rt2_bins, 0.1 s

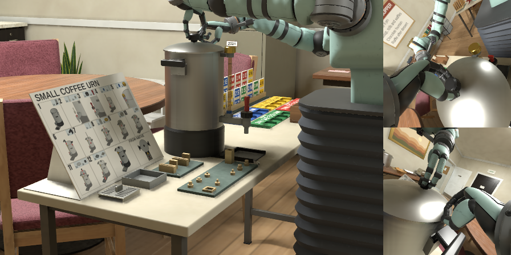R 556 -87 339, 21 58 -79, 79 38 49, 0, tips 14 35 89, 16 42 91, 6 38 53. L 546 -5 380, 0 1 -100, 50 86 1, 34, tips 14 -15 105, 20 -62 106, 5 -62 105. Base. Camera -330 1700 548, 45 -86 -24, -89 -46 0

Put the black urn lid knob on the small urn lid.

0 128 128 128 128 128 128 255 127 124 131 127 131 131 128 128 126 128 128 128 127 126 157 132 128 129 127 128 126 128 128 127 128 128 128 128
